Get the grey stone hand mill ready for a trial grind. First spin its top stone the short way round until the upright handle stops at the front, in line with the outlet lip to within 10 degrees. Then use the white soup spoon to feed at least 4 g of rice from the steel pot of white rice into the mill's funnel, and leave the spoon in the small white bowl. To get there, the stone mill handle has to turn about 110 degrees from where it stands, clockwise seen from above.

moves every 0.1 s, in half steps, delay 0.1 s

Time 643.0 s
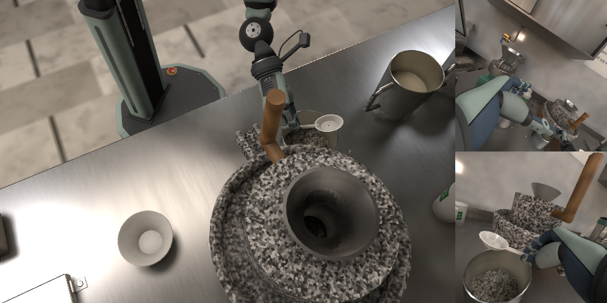C565 R531653341552575460481465408000t513532604i515546605m505530575r492535548e495568390 L568584436452512413412499548081t513510603i518411604m503411605r489410602e521556534

hold
Rm500500503
hold
hold
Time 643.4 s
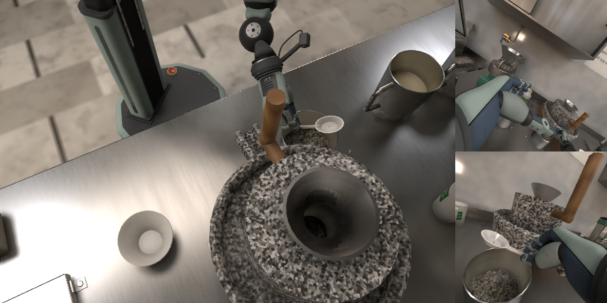C565 R531653341552575460481465408000t513532604i515546605m505530575r492535548e495568390 L568584436452512413412499548081t513510603i518411604m503411605r489410602e521556534

Rm500500503
hold
Rt503520491m500500503
hold
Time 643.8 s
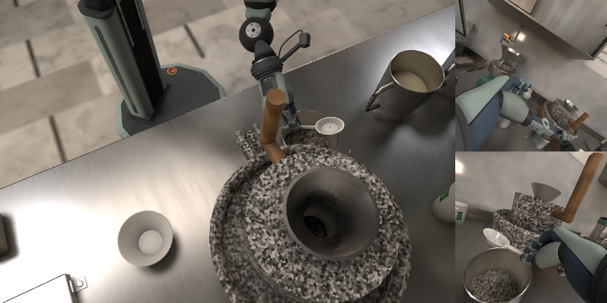C565 R531653341552575460481465408000t514532604i515546605m505530578r492535548e495568390 L568584436452512413412499548081t513510603i518411604m503411605r489410602e521556534

hold
hold
Rm500500503
hold
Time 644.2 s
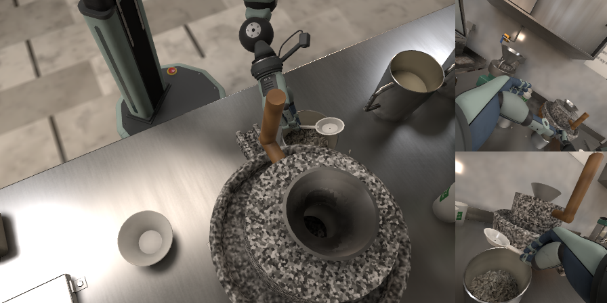C565 R531653341552575460481465408000t514532604i515546605m505530578r492535548e495568390 L568584436452512413412499548081t513510603i518411604m503411605r489410602e521556534

hold
Rm500501503
Rm500501503
hold
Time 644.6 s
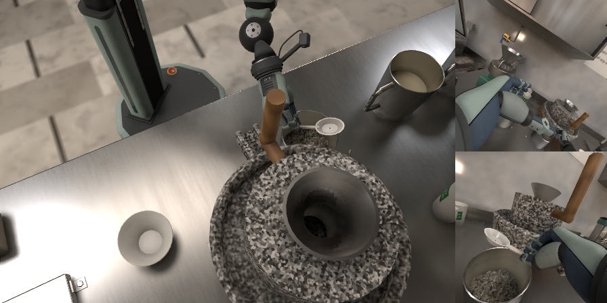C565 R531653341552575460481465408000t514532604i515546605m504529580r492535548e495568390 L568584436452512413412499548081t513510603i518411604m503411605r489410602e521556534

hold
hold
hold
Rm500502504
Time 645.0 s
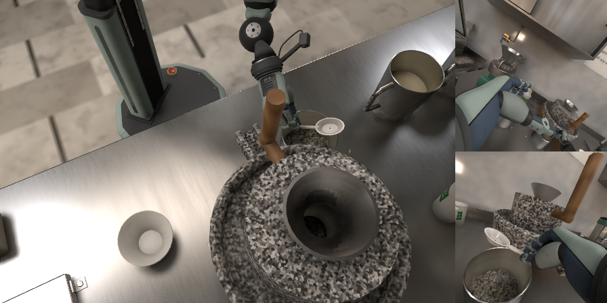C565 R531653341552575460481465408000t514532604i515546605m504529580r492535548e495568390 L568584436452512413412499548081t513510603i518411604m503411605r489410602e521556534

hold
Rm500502504
Rm500502504
hold
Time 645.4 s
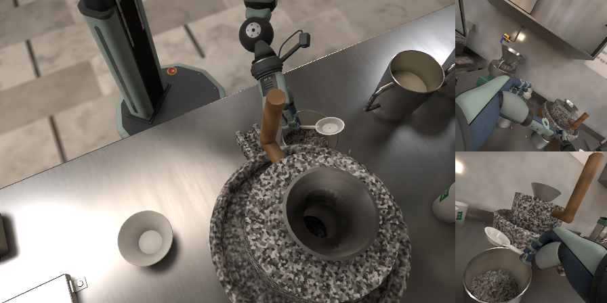C565 R531653341552575460481465408000t514532604i515546605m504530582r492535548e495568390 L568584436452512413412499548081t513510603i518411604m503411605r489410602e521556534

Rm500502504
hold
hold
hold
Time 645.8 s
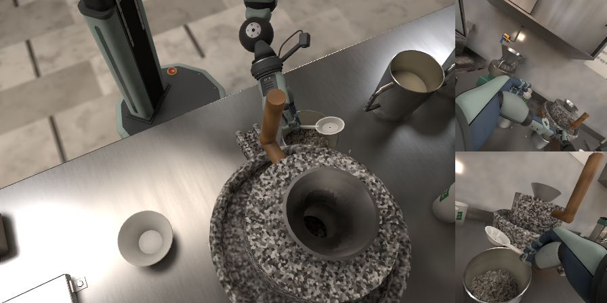C565 R531653341552575460481465408000t514532604i515546605m504530583r492535548e495568390 L568584436452512413412499548081t513510603i518411604m503411605r489410602e521556534

R498498501501500502500
R498494501498498507500
R499488498494494516500
R502482499492490525500
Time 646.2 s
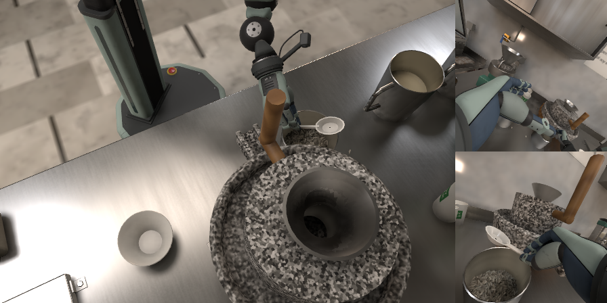C565 R531652341550577460482464409000t515532604i515546605m504531584r492535548e495567390 L568584436452512413412499548081t513510603i518411604m503411605r489410602e521556534

R504480499492488531500
R504480499493488533500
R504480499492488531500
R504478499490486532500
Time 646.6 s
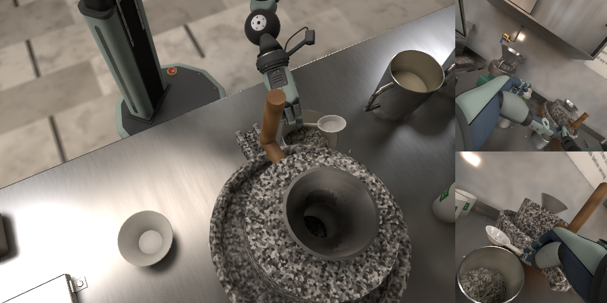C565 R532649341536584458499456410000t515532604i515546605m504531584r492535548e493562392 L568584436452512413412499548081t513510603i518411604m503411605r489410602e521556534

R504480499491486534500
R504480499491488534500
R503484497490488532500
R503486497490488532500
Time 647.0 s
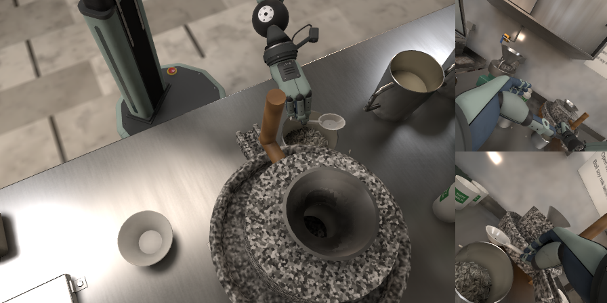C565 R533645341518587455520452415000t515532604i515546605m504531584r492535548e491558394 L568584436452512413412499548081t513510603i518411604m503411605r489410602e521556534

R503488497493488533500
R501488498493486533500
R501488498490486532500
R503490497490488532500
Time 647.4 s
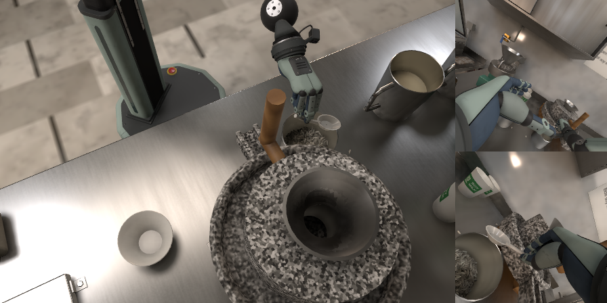C565 R533642340501586449541454421000t515532604i515546605m504531584r492535548e491557397 L568584436452512413412499548081t513510603i518411604m503411605r489410602e521556534

R503490497491488534500
R501490496491488534500
R501492496490488532500
R501494498490486532500
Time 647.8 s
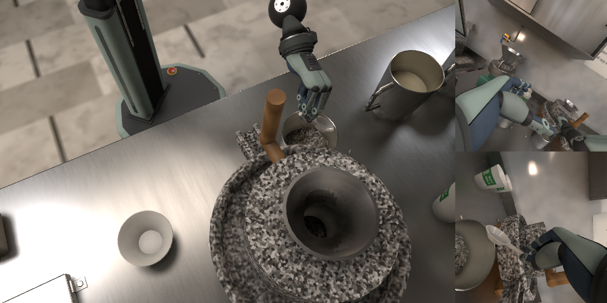C565 R534640339484580442559461429000t515532604i515546605m504531584r492535548e491557400 L568584436452512413412499548081t513510603i518411604m503411605r489410602e521556534

R501496496490486532500e505510503
R501496496493488533500e505512488
R501496496493488533500
R500496494490488532500
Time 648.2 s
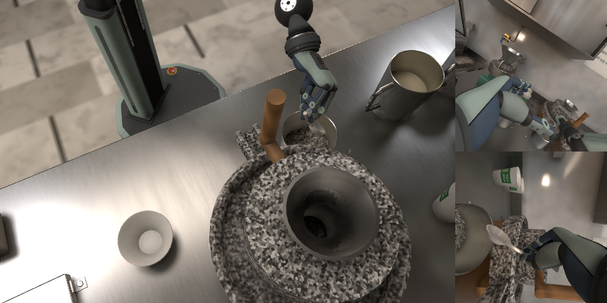C565 R534639338473571435573471438000t515532604i515546605m504531584r492535548e492558401 L568584436452512413412499548081t513510603i518411604m503411605r489410602e521556535

R501498496490488532500e510516497
R499498498491488529500e506514486
R499498496495492518500
R497500497498496509500
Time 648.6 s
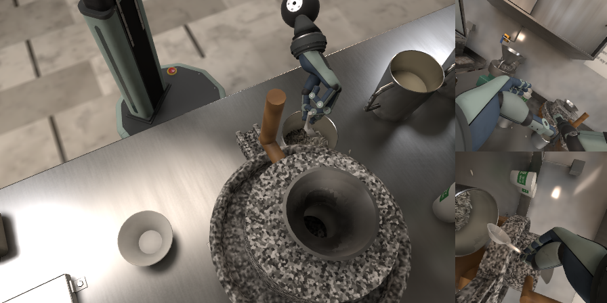C565 R535638337463558428584486447000t515532604i515546605m504531585r492535548e493560401 L568584436452512413412499548081t513510603i518411604m503411605r489410602e521556535

hold
R498498501
R498498501
hold
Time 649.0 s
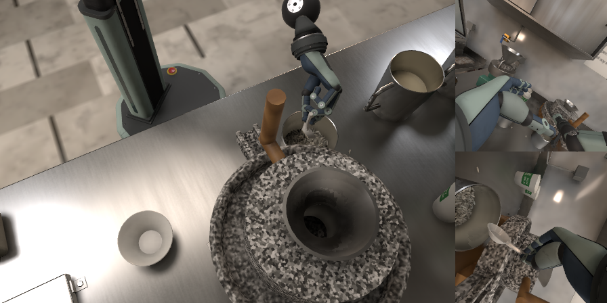C565 R535638337462554425586491449000t515532604i515546605m504531585r492535548e493560401 L568584436452512413412499548081t513510603i518411604m503411605r489410602e521556535

hold
R498506501499502502500
R498514501497502505500
R501532502494502510500
R505546505494504514500e527562501
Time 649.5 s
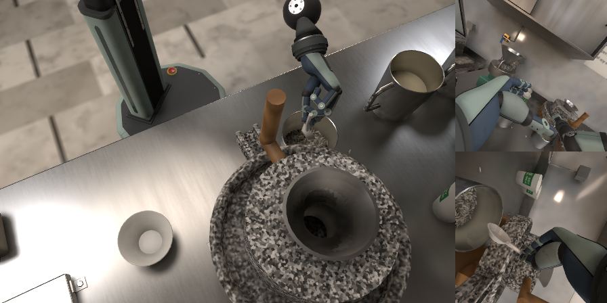C565 R535639337460553425586492449000t515532604i515546605m504531585r492535548e495562401 L568584436452512413412499548081t513510603i518411604m503411605r489410602e521556535

R505552505492504517500e527572493
R501554504492504517500e524576497
R499550502495502512500e518566505
R499542502497500505500
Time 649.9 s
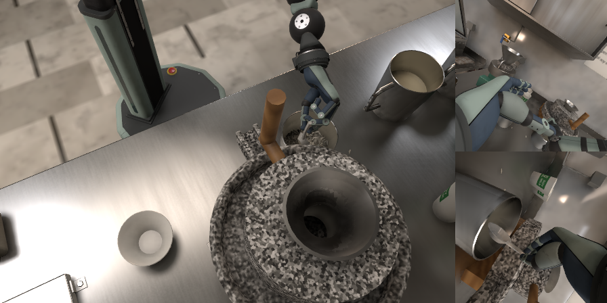C565 R536650338452544424584500447000t515532604i515546605m504531585r492535548e500576401 L568584436452512413412499548081t513510603i518411604m503411605r489410602e521555534

R498532501
R498526499
R500522500503500497500
R500518500507500494500
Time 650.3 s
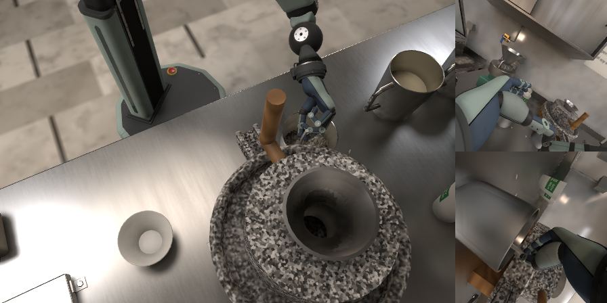C565 R536658338451541423584501446000t515532604i515546605m504531585r492535548e502585402 L568584436452512413412499548081t513510603i518411604m503411605r489410602e521556535

R502514499511498489500
R504514499514498484500
R501512496515498479500
R498510494518498476500
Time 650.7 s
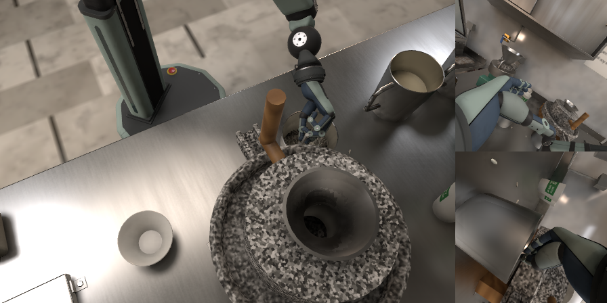C565 R538663338455551427585499447000t515532604i515546605m504531585r492535548e501584399 L568584436452512413412499548081t513510603i518411604m503411605r489410602e521556535

R496508495520496476500
R494510493520496476500
R492512492520496474500e485474469
R491512490520496474500
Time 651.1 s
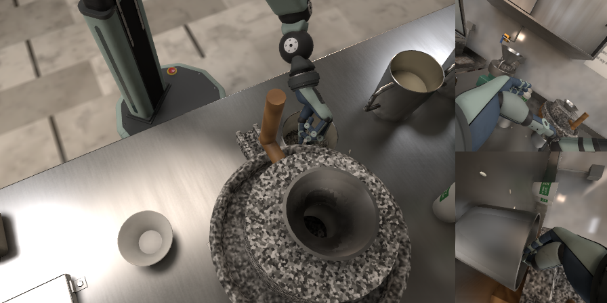C565 R538665337467568434585491448000t514532604i515546605m504531585r492535548e498577392 L567584436452512413412499548081t513510603i518411604m503411605r489410602e521556534

R492512492520496476500
R492514494520496474500
R492512494518498474500
R492510494518500474500
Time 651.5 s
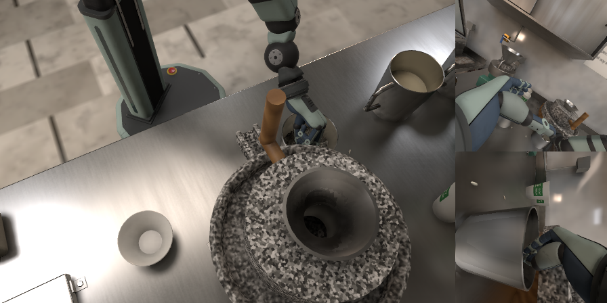C565 R537668336484582445584482448000t514532604i515546605m504531585r492535548e494572384 L568584436452512413412499548081t513510603i518411604m503411605r489410602e521556534

R493508498516506475500
R492506500513512478500
R490502501511516480500
R490498501508516485500
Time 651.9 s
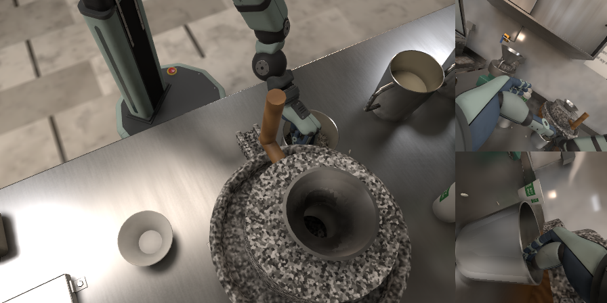C565 R536670336498590456577473442000t514532604i515546605m504531585r492535548e491571377 L567584436452512413412499548081t513510603i518411604m503411605r489410602e521556534

R494494500506510490500
R496494499503504495500m500501503
R496496499
R496498499499502498500m500502504
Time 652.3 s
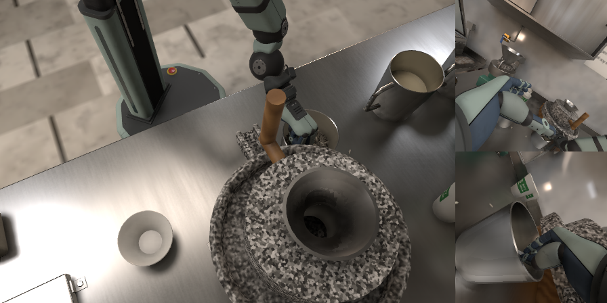C565 R535670336502592460570471435000t514533604i515546605m504531585r492535548e490570375 L568584436452512413412499548081t513510603i518411604m503411605r489410602e521556534

Rm500501503
Rm500501503
hold
Rm500501503
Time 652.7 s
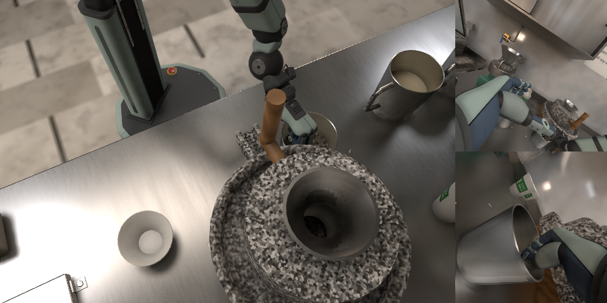C565 R535669336502592460569470434000t515536603i515543604m504533589r492535548e490570375 L568584436452512413412499548081t513510603i518411604m503411605r489410602e521556534

hold
hold
hold
hold
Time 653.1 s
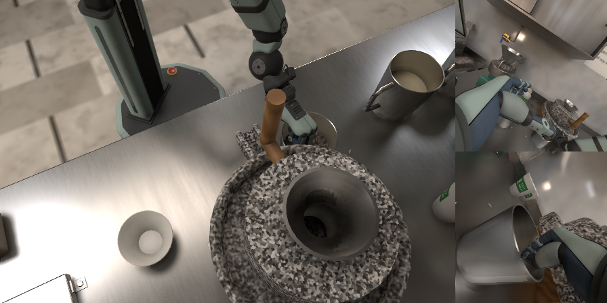C565 R535669336502592460569470434000t515536603i515543604m504534592r492535548e490570375 L568584436452512413412499548081t513510603i518411604m503411605r489410602e521556534

hold
hold
hold
hold
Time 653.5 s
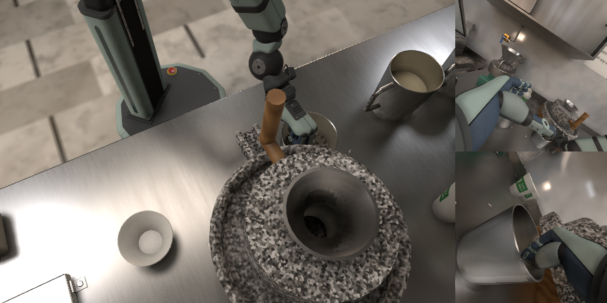C565 R535669336502592460569470434000t515536603i515543604m504534592r492535548e490570375 L568584436452512413412499548081t513510603i518411604m503411605r489410602e521556534

hold
hold
hold
hold
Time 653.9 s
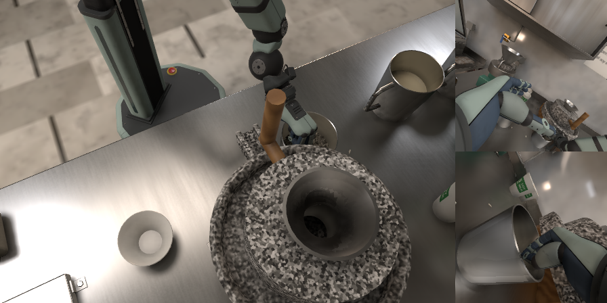C565 R535669336502592460569470434000t515536603i515543604m504534592r492535548e490570375 L568584436452512413412499548081t513510603i518411604m503411605r489410602e521556534

hold
hold
hold
hold
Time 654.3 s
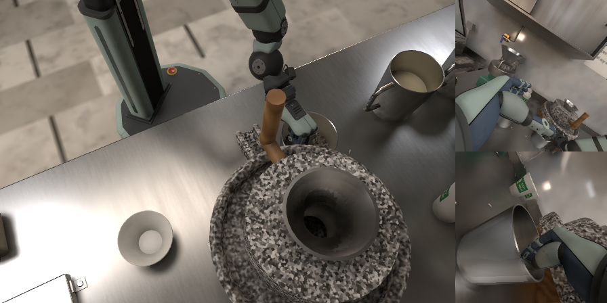C565 R535669336502592460569470434000t515536603i515543604m504534592r492535548e490570375 L568584436452512413412499548081t513510603i518411604m503411605r489410602e521556534

hold
hold
hold
hold
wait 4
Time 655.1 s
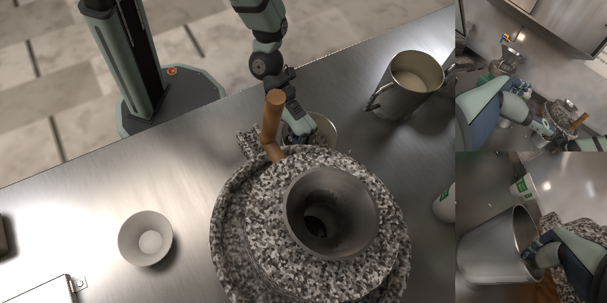C565 R535669336502592460569470434000t515536603i515543604m504534592r492535548e490570375 L568584436452512413412499548081t513510603i518411604m503411605r489410602e521556534

hold
hold
hold
hold
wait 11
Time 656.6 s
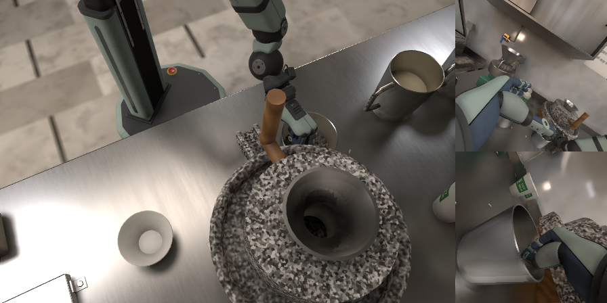C565 R535669336502592460569470434000t515536603i515543604m504534592r492535548e490570375 L568584436452512413412499548081t513510603i518411604m503411605r489410602e521556534

hold
hold
hold
hold
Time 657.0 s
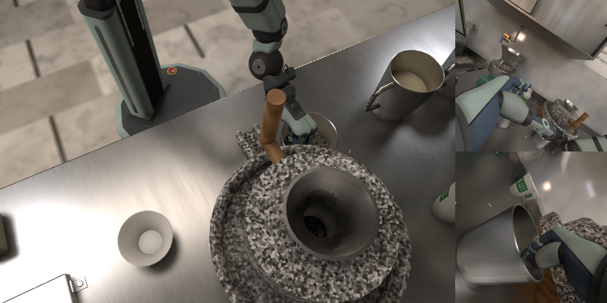C565 R535669336502592460569470434000t515536603i515543604m504534592r492535548e490570375 L568584436452512413412499548081t513510603i518411604m503411605r489410602e521556534

hold
hold
hold
hold
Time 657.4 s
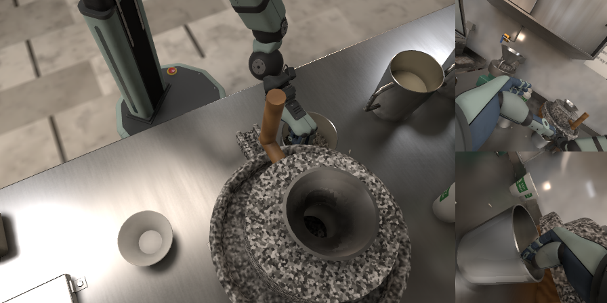C565 R535669336502592460569470434000t515536603i515543604m504534592r492535548e490570375 L568584436452512413412499548081t513510603i518411604m503411605r489410602e521556534

hold
hold
hold
hold
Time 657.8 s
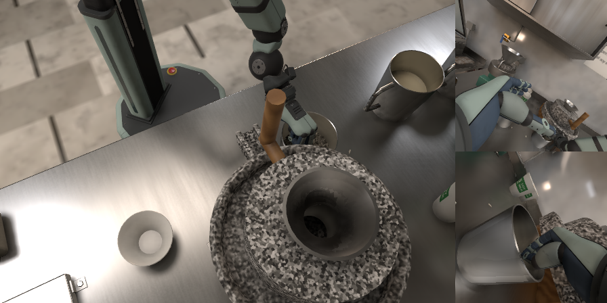C565 R535669336502592460569470434000t515536603i515543604m504534592r492535548e490570375 L568584436452512413412499548081t513510603i518411604m503411605r489410602e521556534

hold
hold
hold
hold
